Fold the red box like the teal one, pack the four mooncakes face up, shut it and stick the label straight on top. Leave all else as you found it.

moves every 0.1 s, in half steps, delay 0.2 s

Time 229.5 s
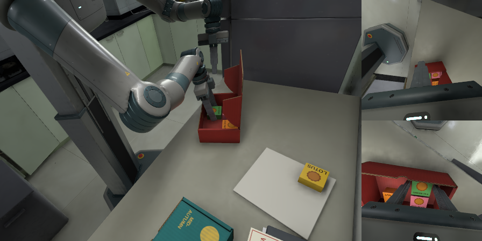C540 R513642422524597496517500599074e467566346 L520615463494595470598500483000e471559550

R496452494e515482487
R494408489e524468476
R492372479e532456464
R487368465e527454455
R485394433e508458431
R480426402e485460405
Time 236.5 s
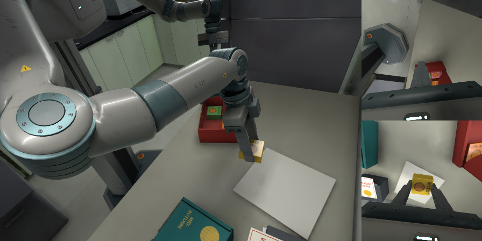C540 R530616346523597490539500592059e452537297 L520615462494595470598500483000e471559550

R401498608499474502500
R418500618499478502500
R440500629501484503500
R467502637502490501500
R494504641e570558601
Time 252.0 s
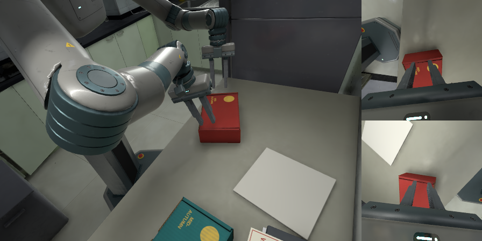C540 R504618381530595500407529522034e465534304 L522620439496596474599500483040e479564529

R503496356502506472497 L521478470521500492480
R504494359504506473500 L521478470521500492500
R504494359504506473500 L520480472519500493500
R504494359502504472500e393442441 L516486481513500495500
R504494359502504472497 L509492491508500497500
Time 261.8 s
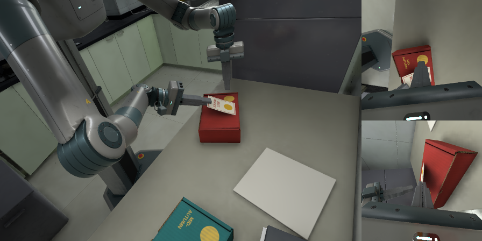C540 R509618412590540520458591506000e444565317 L529615426502600493598497483000e491559507

R493522501 L493526430
L494542446
L496552467
L496554485
L497542496
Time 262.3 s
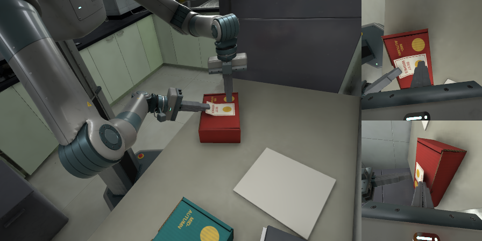C540 R507624411590540520458591506000e443567319 L528619412502600493599497484000e491560493

L499530502
L499520502
hold
hold
hold
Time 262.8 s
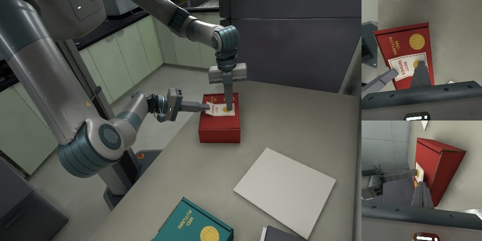C540 R507624411590540520458591506000e443567319 L527627409502600493599497484000e489562490

R499494502500500500513
R499490502
R499488502
hold
hold
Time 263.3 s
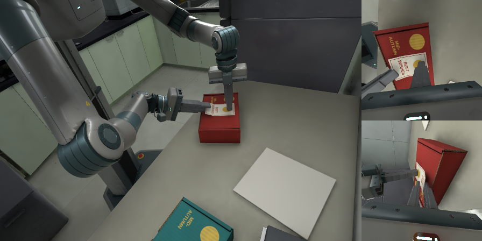C540 R507624411590540520459591507013e443567319 L527627409502600493599497484000e489562489

R496496500
R474488494
R452476484501500503512 L496516503
R443466456502500510500e474470446 L496500503
R451460426503500517515e477440416 L491486505
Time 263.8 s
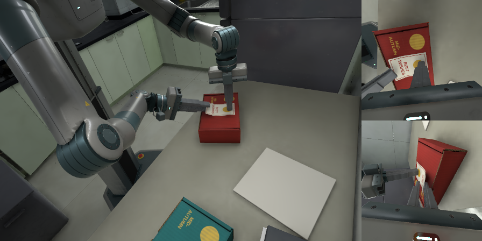C540 R506623412590540520458591506013e443567318 L528627408502600493599497484000e489562489

R462460403504500524500e479414398 L461484508
R464460393504500529512e474398391 L432486513
R464458393505500531500e469388391 L432504513
R461458394503500530511e465382395 L454518509
R464458393503500530500e458374401 L482526505
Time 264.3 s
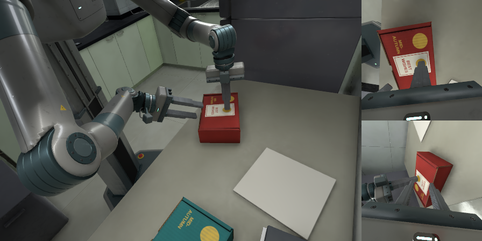C540 R497616397584550521447585508049e437556303 L524625409502600493599497484000e488563492

R468462399504500529500e453376412 L496526503500498500500
R479472426504500520500
L498518504
L498502504
R500498500 L493486506
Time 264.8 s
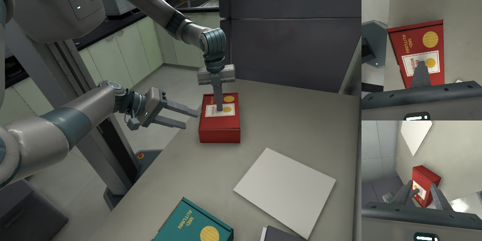C540 R490608378573564523432573511060e429532284 L518627410503600493599496484000e485566494

L463484509
L432486513
R495496502500500500500 L431502512
R495498502 L455518507
L482526505
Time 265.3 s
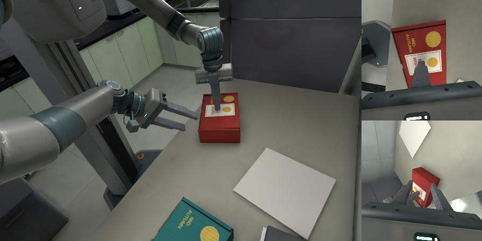C540 R490608374571566523430571511060e427530282 L516626411502600493599497484000e484567496

L496526503
L499522502
R501500503
hold
hold
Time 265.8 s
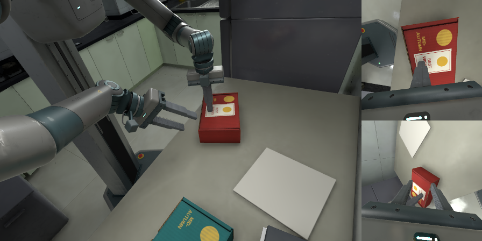C540 R489607374571566523430571511060e427530282 L509628412503600493599496485000e481569497

hold
hold
R503500499
hold
hold
R502498501
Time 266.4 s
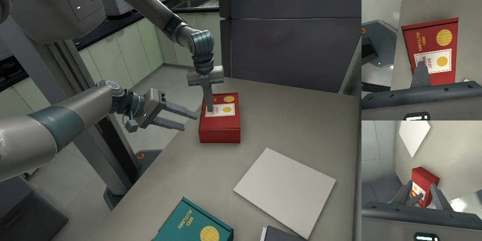C540 R489607374571566524430571511060e428530282 L509628411503600493599496485000e481569497

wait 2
L498492504
L499464506497500501515
L498430523
L497406545498500499530
L493416581
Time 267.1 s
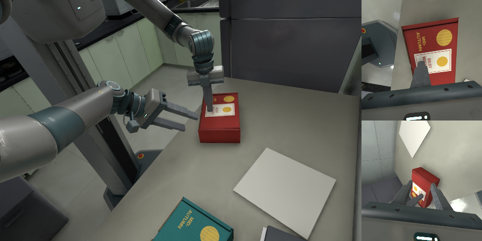C540 R490608374571566524430571511060e428530282 L509627412502600493599497485000e482569497

L490440610500502500515e520466604
L490460630e512464625
L491468637500500500515
L491472637
L490474630
